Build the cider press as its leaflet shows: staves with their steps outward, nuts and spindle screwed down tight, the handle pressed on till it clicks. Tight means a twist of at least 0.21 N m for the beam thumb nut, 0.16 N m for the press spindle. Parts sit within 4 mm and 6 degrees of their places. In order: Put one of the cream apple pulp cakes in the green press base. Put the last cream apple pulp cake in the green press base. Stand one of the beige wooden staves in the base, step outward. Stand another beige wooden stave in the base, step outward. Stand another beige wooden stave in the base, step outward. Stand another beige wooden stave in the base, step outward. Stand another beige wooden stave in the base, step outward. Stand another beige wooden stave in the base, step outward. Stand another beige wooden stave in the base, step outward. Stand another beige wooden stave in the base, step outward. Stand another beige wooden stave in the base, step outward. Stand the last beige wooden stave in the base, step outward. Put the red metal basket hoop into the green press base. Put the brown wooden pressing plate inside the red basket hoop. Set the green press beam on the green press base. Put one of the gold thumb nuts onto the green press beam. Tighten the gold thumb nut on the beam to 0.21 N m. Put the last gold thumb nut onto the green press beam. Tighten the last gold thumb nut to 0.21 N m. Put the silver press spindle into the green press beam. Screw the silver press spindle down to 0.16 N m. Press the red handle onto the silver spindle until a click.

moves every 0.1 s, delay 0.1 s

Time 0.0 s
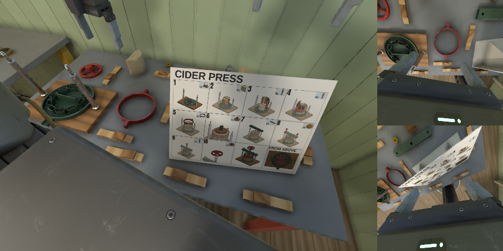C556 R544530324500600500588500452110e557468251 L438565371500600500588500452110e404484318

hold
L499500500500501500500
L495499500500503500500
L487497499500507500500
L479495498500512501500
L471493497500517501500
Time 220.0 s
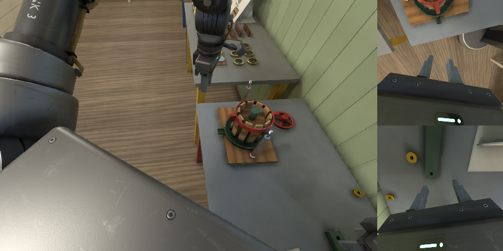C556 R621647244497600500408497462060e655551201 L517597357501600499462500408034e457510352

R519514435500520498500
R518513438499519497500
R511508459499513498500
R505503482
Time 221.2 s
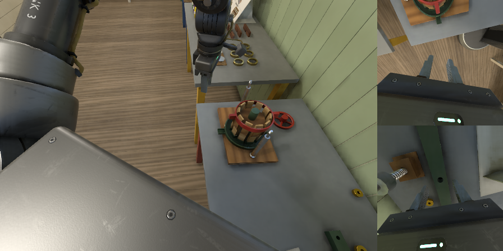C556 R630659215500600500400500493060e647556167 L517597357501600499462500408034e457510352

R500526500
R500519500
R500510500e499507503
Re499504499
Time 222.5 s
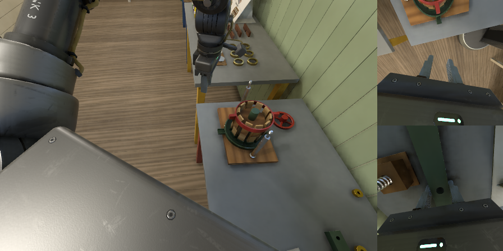C556 R629672215501600500400501493040e649560173 L517598357501600499462500408034e457510352

R500500500500500500490
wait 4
R499482504
R497465510500500501500
R491455528
R484456544500501501500
R480462557500501501500
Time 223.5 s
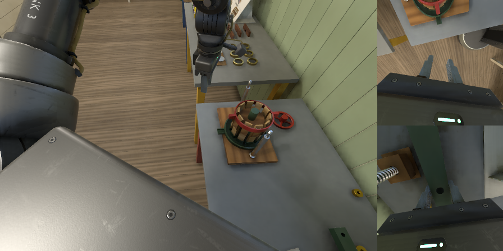C556 R628662219499600500400499493040e649558173 L517597357501600499462500408034e457510352

R479468561499501502500e515492570
R478472562499501501500
R477472562499501501500
R476473561e500483575
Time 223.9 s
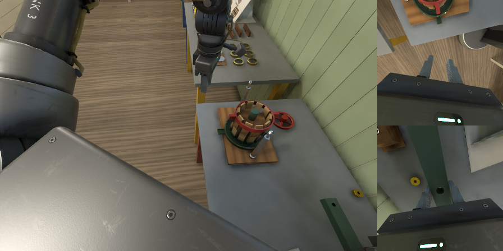C556 R621650240497600499400497496040e654556197 L517598356501600499462500408034e457510352

R476473561500501500500e492474575
R477472561e486471572
R477472560499500499500e481469569
R476472559e475468564
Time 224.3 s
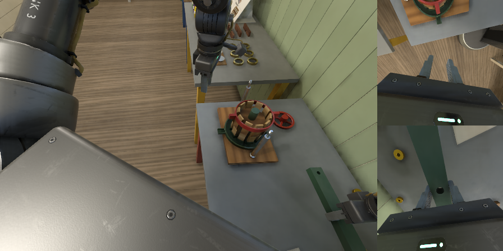C556 R612640264497600498400497498040e653547226 L517597356501600499462500408034e457510352

R475472560500500500500e471469560
R475472560
R475472559500500499500e467474550
R474472559e462471549
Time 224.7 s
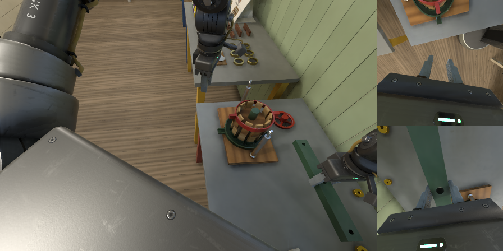C556 R603630286498600496400498498040e643537249 L517597356501600499462500408034e457510351

R474471559e458471546
R473471559e458478541
R473471558501500499500e457484538
R473472558e455487537
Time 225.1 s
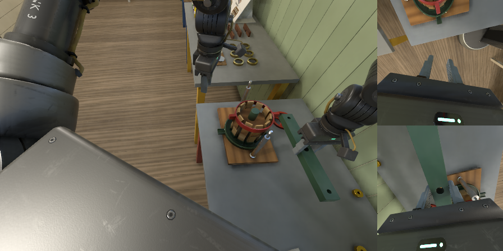C556 R594621309499600495400498498040e628528267 L517598356501600499462500408034e457510352

R472473557502499499500e451488535
R470475558e445486533
R469477558503499500500e438485532
R468482559e433493531
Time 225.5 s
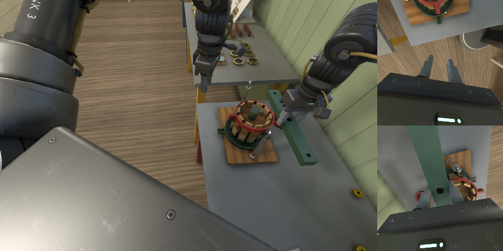C556 R583611331499600496400499497040e609523281 L517597356501600499462500408034e457510352

R469490557503499499500e431505530
R476505543503499499500e447518525
R486516526
R496516510
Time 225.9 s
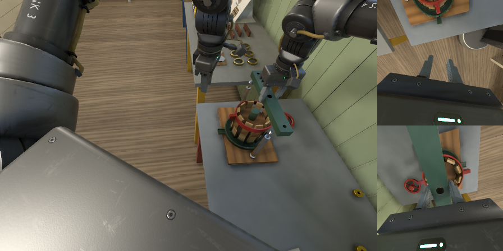C556 R572608352500600499400500496040e585524292 L517597356501600499462500408034e457510351

R501507502
hold
hold
hold
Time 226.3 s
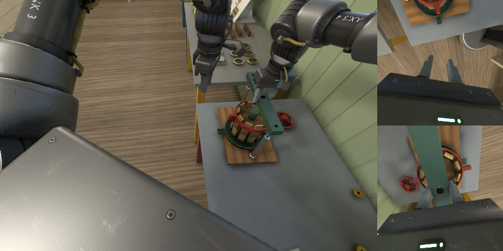C556 R571613355500600500400500496040e581528294 L517598356501600499462500408034e457510352

hold
R500499500501500500500
R500501500502501500500
R500503499
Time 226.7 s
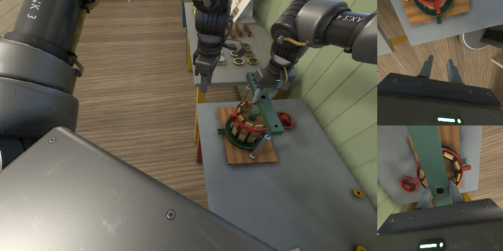C556 R571613355500600500400500496040e582528294 L517598356501600499462500408034e457510351

R500504499
R500505499
R499505499
R500503499
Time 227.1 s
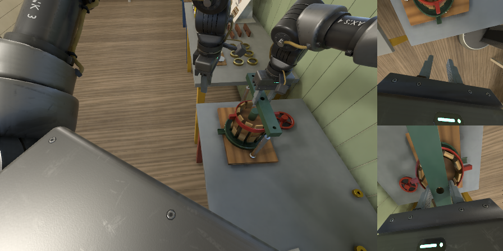C556 R571615355500600501400500496040e584530294 L517598356501600499462500408034e457510352

R500500499
hold
hold
hold
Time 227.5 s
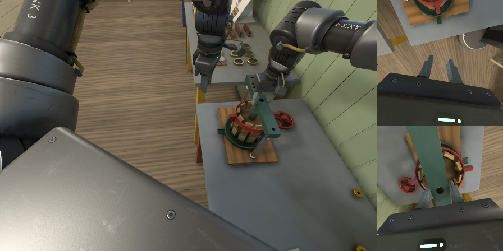C556 R571617355500600501400500496040e584531294 L517598356501600499462500408034e457510352

hold
hold
R499496499
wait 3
R500506499
R500515499
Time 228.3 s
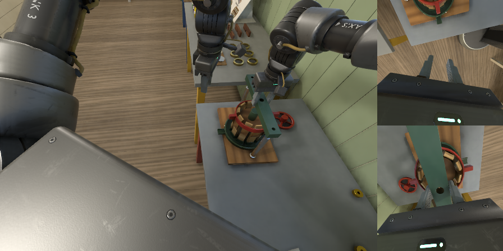C556 R571617355500600501400500496040e584530294 L517598356501600499462500408034e457510352

R500520499
R499516499
R499508499
hold
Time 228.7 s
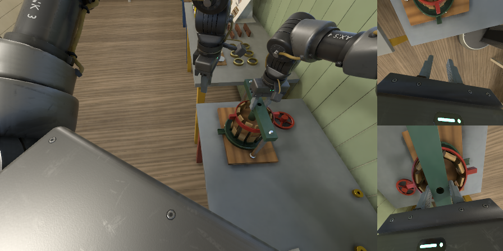C556 R571624355500600501400500496040e584535295 L517598356501600499462500408034e457510351

hold
hold
R500501499501500500520
hold
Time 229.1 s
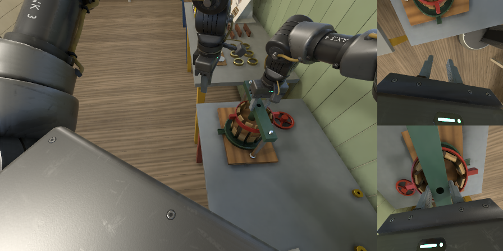C556 R571624355500600501400500496040e584535295 L517598356501600499462500408034e457510352

hold
R500500500
hold
hold
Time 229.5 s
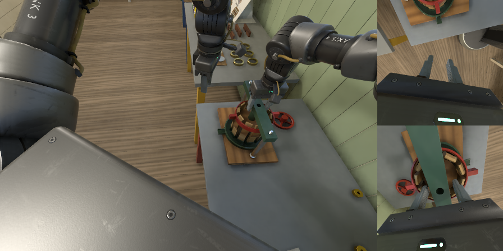C556 R571624355500600501400500496060e584535296 L517598357501600499462500408034e457510352

hold
hold
R502481499500500500490
R507465496500498500500
R523460486499492501500
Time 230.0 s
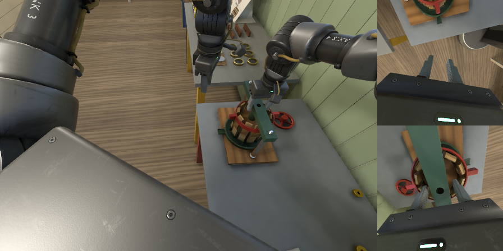C556 R571623355500600501400500496060e585534295 L517598356501600499462500408034e457510352

R539473475498485501500
R553491467498483501500
R556507465498483501500
R555518464498484501500
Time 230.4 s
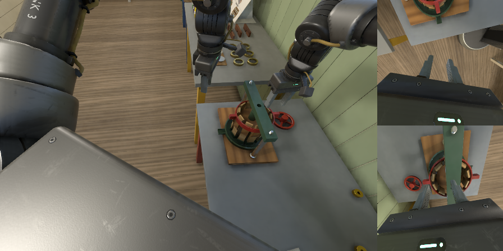C556 R584612347499600500402500481050e597524288 L517598357501600499462500408034e457510352

R553522464498484500500
R551524464499484500500
R551525463499485500500e543514472
R552527462499485500500e543519470
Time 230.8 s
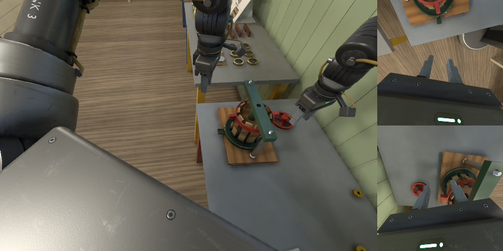C556 R604619333499600498408498460050e615525278 L517598356501600499462500408034e457510352

R551527463499485499500e541521468
R550527463500485499500e538522467
R550526463500485499500e536523465
R550526462500485499500e534524463
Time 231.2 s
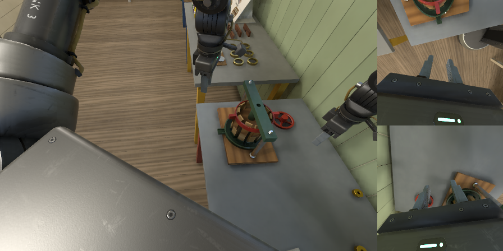C556 R623629319500600497418499443050e630532266 L517597357501600499462500408034e457510352

R550526462500484499500e530522463
R549527461500484499500
R549527461500485498500e523520464
R548526461501485498500e521519463
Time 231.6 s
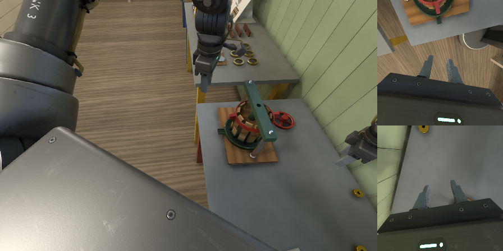C556 R642640304501600498432499427050e642541252 L517597357501600499462500408034e457510352

R549526461501485498500
R549526460501484498500
R545524463501485498500
R530516475501490498500
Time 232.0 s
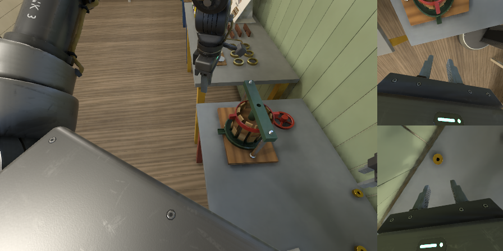C556 R660650290504600499448501415050e649547239 L517597357501600499462500408034e457510352

R513506489
hold
hold
hold
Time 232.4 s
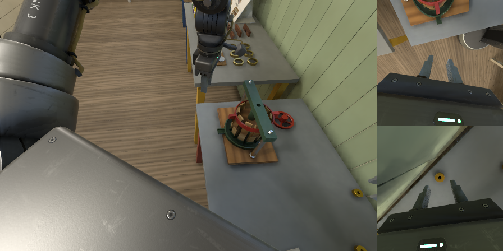C556 R668654283506600500455503411050e651549234 L517597357501600499462500408034e457510352

hold
hold
R501501501
hold
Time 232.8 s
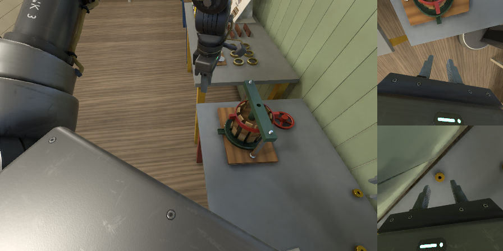C556 R668654283506600500455503411050e651549234 L517597357501600499462500408034e457510352

R500500501
hold
hold
R500516500500500501500
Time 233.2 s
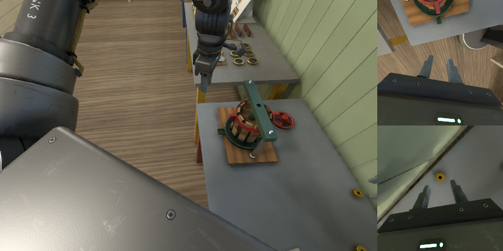C556 R668654283506600500455503411050e651549234 L517597357501600499462500408034e457510352

R500532501
R500540500
R501535501
R501526500
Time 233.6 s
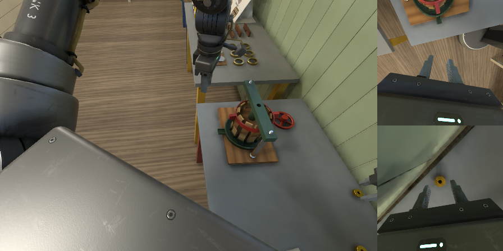C556 R668666283505600500455502411050e649557238 L517597356501600499462500408034e457510352

R500519500
R500510500
hold
hold
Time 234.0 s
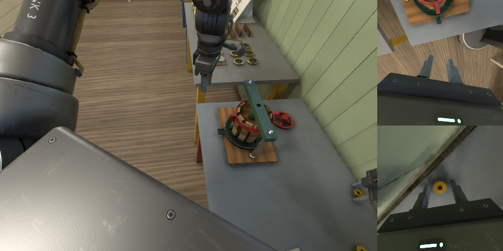C556 R669672284505600500455502411050e648561239 L517597357501600499462500408034e457510352

hold
R500499499500500500460
R500500499500500500460
R500500500500500500460
R500500500500500500463
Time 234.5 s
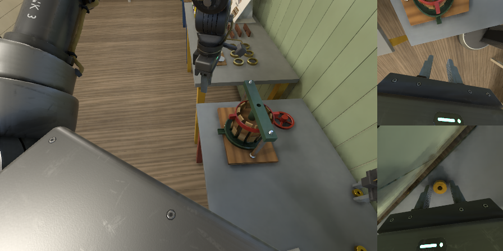C556 R668671283505600500455502411037e648561239 L517597357501600499462500408034e457510352

hold
hold
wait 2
R497482501500499500500
R492465504500497500500
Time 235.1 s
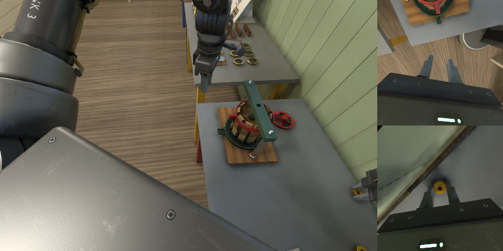C556 R668672283505600500455502411029e648561239 L517597357501600499462500408034e457510352

R479452512500491501500
R465453518500486502500
R454457523500483502500
R449462526499483502500
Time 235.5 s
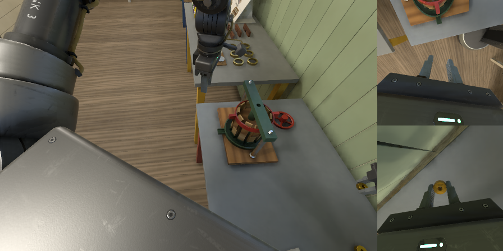C556 R660655288504600501467503406029e649548238 L517597357501600499462500408034e457510352

R447466526499483502500
R446467526499483502500e486474525
R445467524500483501500
R444467524500483501500
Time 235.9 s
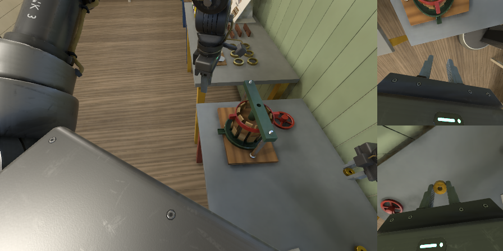C556 R640642298501600501489501401029e645538247 L517597356501600499462500408034e457510352

R445468522499484501500
R444467522499483501500
R444467521500483501500
R444467520500483500500
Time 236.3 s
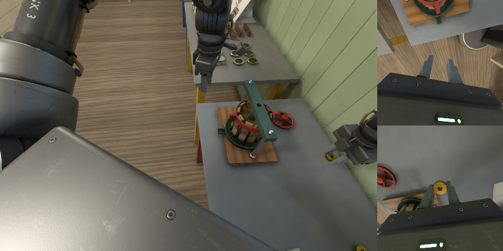C556 R622631306501600501508501400029e639532254 L517597357501600499462500408034e457510352

R444466519500483500500
R444466519500483500500
R444466518500483499500
R445468517500483499500e461473526
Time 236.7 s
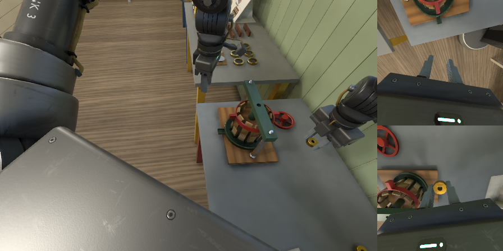C556 R598616314500600502533501405029e626521267 L517597357501600499462500408034e457510352

R442472518500480498500
R443479517501479498500
R456497513501483498500
R474513508500490499500
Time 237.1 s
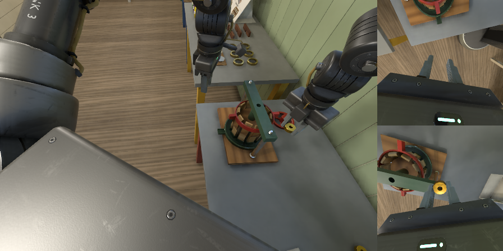C556 R579608320503600502553500415029e613514275 L517597357501600499462500408034e457510352

R490516503500495500500
hold
hold
hold
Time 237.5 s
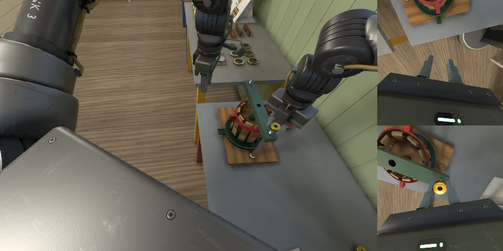C556 R572612322503600503561500421029e608517279 L517598356501600499462500408034e457510351

hold
R500500500
R501501500
R501504500
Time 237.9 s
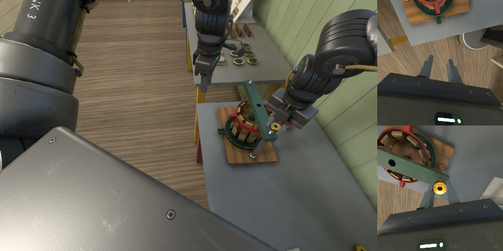C556 R572611322503600503561500421029e608517279 L517597357501600499462500408034e457510352

R500507500
R499509500
R499508500
R500508500
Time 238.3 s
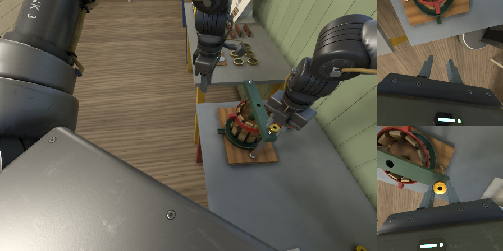C556 R572614322503600503561500421029e608519280 L517597357501600499462500408034e457510352

R500508500
R500506499
hold
R500502500
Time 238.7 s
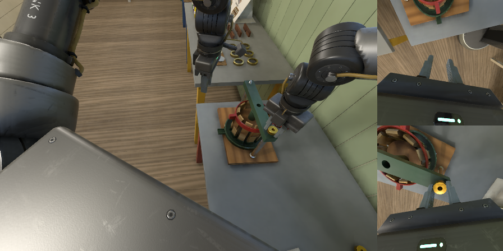C556 R572617323503600503561500421029e608520281 L517597357501600499462500408034e457510352

hold
hold
R500502500499522500500
R500502500499544500500
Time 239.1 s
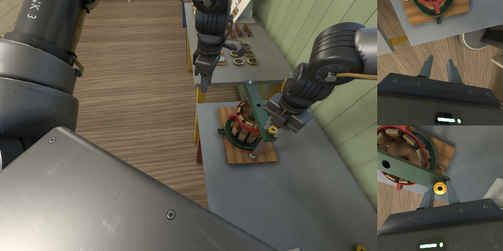C556 R572616323503600503560500420029e608520281 L517597357501600499462500408034e457510352

R500502500500559500500
R500502500500560500500
R500502500500560500500e496502503
R500502500500560500500
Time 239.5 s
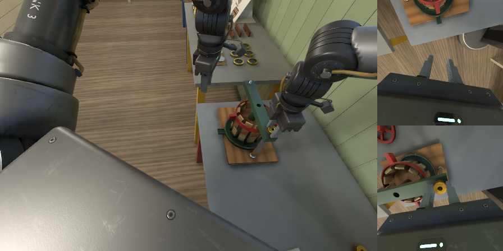C556 R572616323504600499482500402029e608524282 L517597357501600499462500408034e457510352

R500502500500561500500e499501501
R500502500500561500500e499500501
R500502500500561500500
R500502500500561500500e502501499
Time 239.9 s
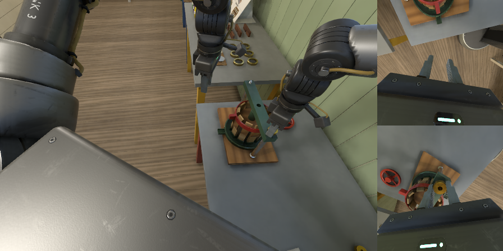C556 R572617323503600497423500436029e608524282 L517598357501600499462500408034e457510352

R500502500500561500500e504502498
R500502500500561500500
R500501500500560500500e508508498
R500501500500560500500e506503497
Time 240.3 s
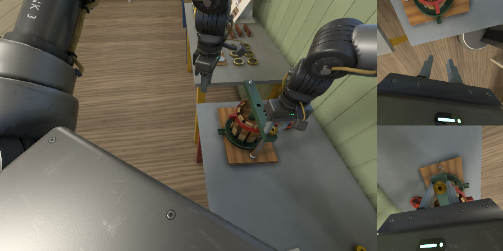C556 R572617323500600496400500509029e609524282 L517597357501600499462500408034e457510352

R500501500500561500500
R500501500500561500500e508507497
R500501500500561500500e506502497
R500501500501560500500
